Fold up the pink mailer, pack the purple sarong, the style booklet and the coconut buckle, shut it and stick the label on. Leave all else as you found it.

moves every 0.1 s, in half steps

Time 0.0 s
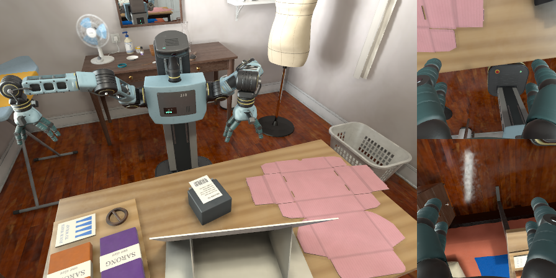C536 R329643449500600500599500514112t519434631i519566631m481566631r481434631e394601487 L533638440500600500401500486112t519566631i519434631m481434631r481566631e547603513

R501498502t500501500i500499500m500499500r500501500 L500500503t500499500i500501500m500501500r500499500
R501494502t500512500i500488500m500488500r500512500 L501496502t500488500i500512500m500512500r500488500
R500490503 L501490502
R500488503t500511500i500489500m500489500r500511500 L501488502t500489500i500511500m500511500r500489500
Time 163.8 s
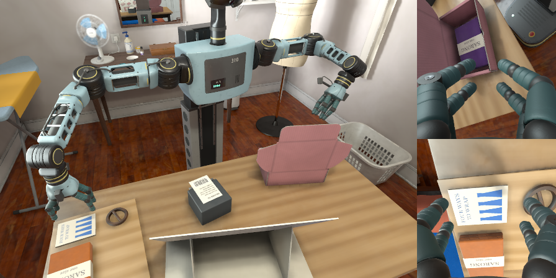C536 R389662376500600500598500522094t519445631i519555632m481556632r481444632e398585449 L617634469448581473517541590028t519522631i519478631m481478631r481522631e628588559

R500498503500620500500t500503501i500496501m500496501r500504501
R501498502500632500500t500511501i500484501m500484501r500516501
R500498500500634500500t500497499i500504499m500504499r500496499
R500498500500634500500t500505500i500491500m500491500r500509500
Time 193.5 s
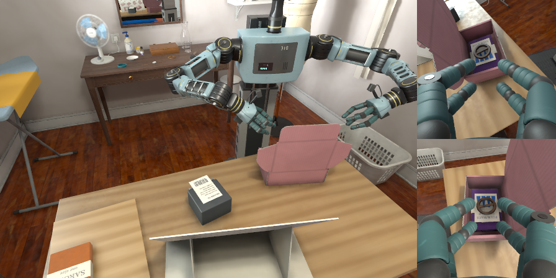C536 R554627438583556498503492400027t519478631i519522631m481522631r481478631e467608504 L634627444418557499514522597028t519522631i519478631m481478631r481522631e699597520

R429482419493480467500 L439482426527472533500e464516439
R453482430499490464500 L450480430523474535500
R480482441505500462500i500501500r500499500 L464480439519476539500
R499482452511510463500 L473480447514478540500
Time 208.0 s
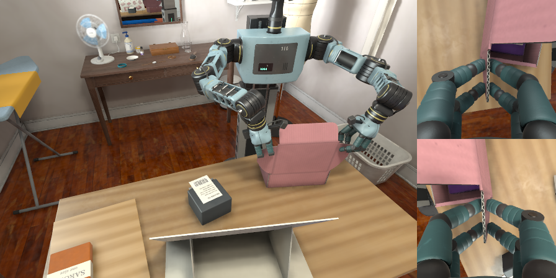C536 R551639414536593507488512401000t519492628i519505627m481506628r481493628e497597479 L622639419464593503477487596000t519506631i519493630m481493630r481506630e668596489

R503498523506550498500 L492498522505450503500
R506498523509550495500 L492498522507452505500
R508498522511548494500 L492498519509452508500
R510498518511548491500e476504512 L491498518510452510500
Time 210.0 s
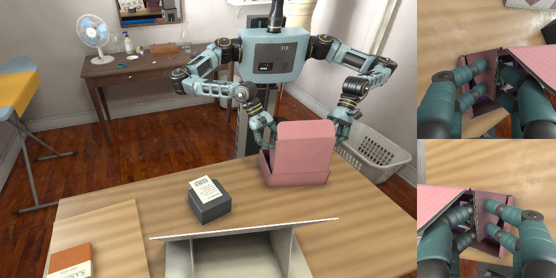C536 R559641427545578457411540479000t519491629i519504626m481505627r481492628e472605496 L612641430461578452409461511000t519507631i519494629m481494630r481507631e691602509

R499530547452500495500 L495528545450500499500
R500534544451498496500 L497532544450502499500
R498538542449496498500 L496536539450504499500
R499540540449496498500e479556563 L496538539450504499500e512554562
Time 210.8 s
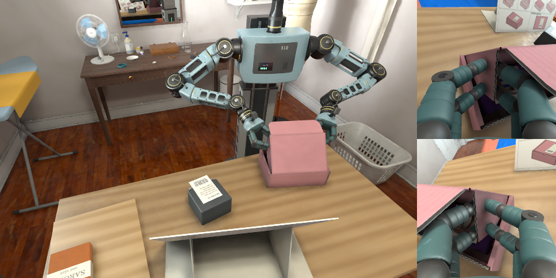C536 R558651439549541423413525458000t519491629i519504626m481505627r481492628e464621517 L612651442461542418408475530000t519507631i519494630m481494630r481508631e696618530

R499550524452498501500t500511494i500488493m500486492r500520488e532598603 L496546527452504495500t500483490i500521488m500521488r500475484e453610608
R498540520464498501500t500504498i500495498m500495498r500507497 L498536520465504495500t500494498i500508497m500507497r500491496
Rt500498500i500501500m500501500r500499500 L500524513t500502500i500499500m500499500r500501500
R499512506491500502500t500496500i500502500m500503500r500497500 L501510504490500498500t500504500i500498500m500497500r500503500
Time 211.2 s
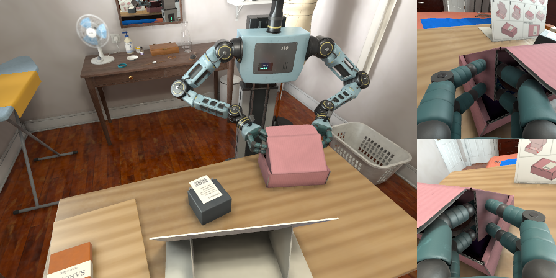C536 R558657442550524417413516453000t519490629i519506626m481506627r481490629e468633530 L612657445461525411408484536000t519508632i519492630m481493630r481509632e690632544

Rt500495500i500504500m500505500r500495499 Lt500505500i500496500m500495500r500505500
Rt500491501i500510503m500510502r500492501 Lt500514499i500486500m500486500r500513499
Rt500492502i500513504m500513504r500492502 Lt500511499i500484500m500484500r500511499
Ri500512504m500514504r500493502 Lt500508500i500488501m500485500r500508500
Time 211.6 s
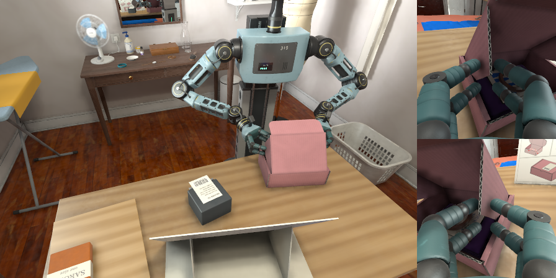C536 R558658442550523416413515453016t519482630i519515629m481515629r481484630e469634531 L611657445461523411408485536021t519519631i519482630m481482630r481519631e689633545

Ri500509503m500507502 Lt500502500i500496501m500495501r500503500
Rt500499501i500504502m500502501 Li500501501m500501501
R497498505t500497501i500503501m500501500r500497501 L502498506502500499500t500502500i500501500m500502500r500502500
R484484518508500501500i500501500e481480508 L511486520507500499500m500501500e516480507
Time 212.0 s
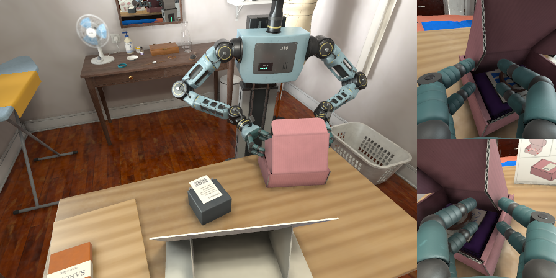C536 R558658442549523416413515453027t519479631i519523632m481522631r481480631e469634531 L612657445461523411408485536028t519522631i519478631m481477631r481521631e689633545

R472470533515498503500e463456512 L519474533513502500500i500499500e531462513
R466464531521490514500r500498500e451432496 L524470532519506495500e542442504
R468470518522480524500r500499500e450416474 L525472524520512486500e545428486
R470476501522474531500e456404456 L525478508522518480500e544418469
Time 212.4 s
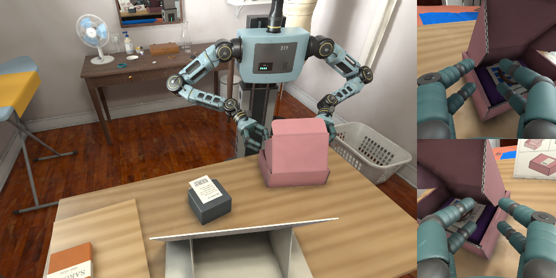C536 R553653446551534421414515451029t519477631i519523631m481523631r481477631e462625531 L615653450459532415409484538030t519523631i519477631m481477631r481523631e695625546

R471480493525472534500 L526482500522522477500
R468480490523472535500 L526484497523524474500
R468480492523470535500 L529484497523524474500
R469478494523470535500 L529482497523524474500
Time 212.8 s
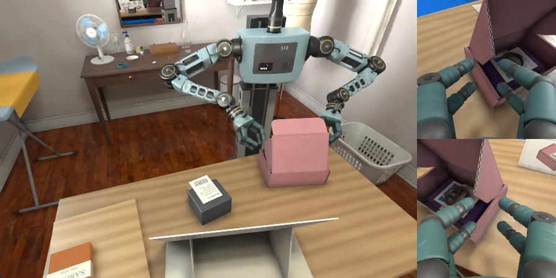C536 R549651445554554435421506439030t519477631i519523631m481523631r481477631e457610524 L619651450455549425412492548030t519524631i519477631m481477631r481523631e701611540

R473476496525470534500t500506500i500495500m500495500r500505500 L527482496523524474500
R477476498521468529500 L523484494524524475500
R481474502517464525500t500506500i500495500m500495500r500505500 L521486494524524475500t500506500i500494500m500493500r500506500
R484472508509460511500t500506500i500494500m500495500r500505500 L518488490522526477500t500518500i500482500m500482500r500518500
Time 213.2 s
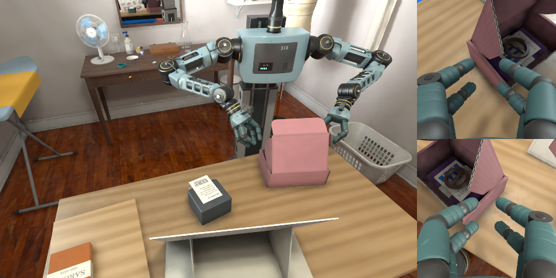C536 R544648444553570452432501427020t519483631i519519631m481519631r481481631e457604519 L623649448454564438418498558032t519525631i519476631m481476631r481524631e702604536

R486470511503456497500t500506500i500495500m500495500r500505500 L520490486522526480500t500522500i500478500m500478500r500522500
R489468514497454487500t500506500i500495500m500495500r500505500 L527494473524526491500
R491468515496452483500t500506500i500494500m500495500r500505500 L534498457523524507500
R494466518495452481500t500506500i500495500m500495500r500505500 L537502441524522519500
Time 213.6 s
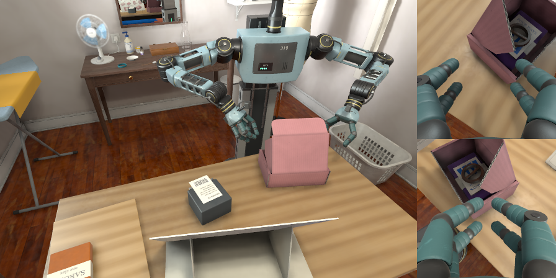C536 R543643447565569468453503412007t519490631i519513631m481514631r481487631e455601521 L628649445451575454427495569074t519546631i519456631m481456631r481544631e701605531

R497466518495452481500t500506500i500495500m500495500r500505500 L537506431523522525500m500498500
R497466518495452481500i500494500m500495500r500505500 L533508427524522527500
R498466520495452481500i500494500m500495500r500505500 L526510427524520527500
R496466521495452481500m500495500r500505500 L515512433526516525500
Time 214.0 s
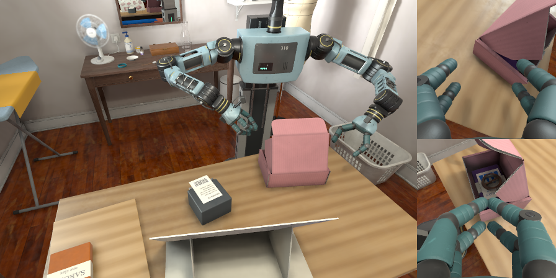C536 R542637450578561485479504402000t519495632i519508632m481508631r481492631e455602521 L633650433436572472439475575076t519546631i519455631m481454631r481545631e695610520

R496466521495452481500t500504498i500495498m500497499r500504498 L502512439526510523500
R496466521495452481500i500494497m500496498r500505498 L490512449527500517500
R498466520493452482500i500495497r500504498 L477514456530490512500
R499466521495452484500t500504498i500493497m500495498r500505498 L467514462532482508500
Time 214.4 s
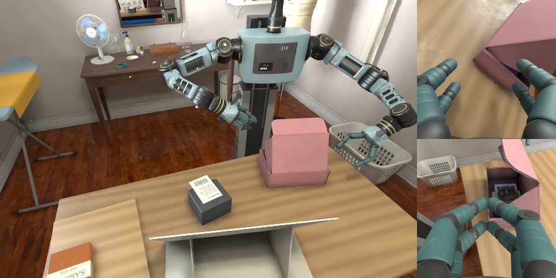C536 R542631453585552506506501400000t519495631i519507632m481507631r481494631e458605517 L632652424427567485445456571076t519546631i519455631m481454631r481545631e685614508

R499466521495452484500 L457514466533480506500
R499466521496452483500 L452514467535478505500
R498466520496452483500i500494497m500496498 L449516469535478505500
R500466518496452483500 L449516469535478505500
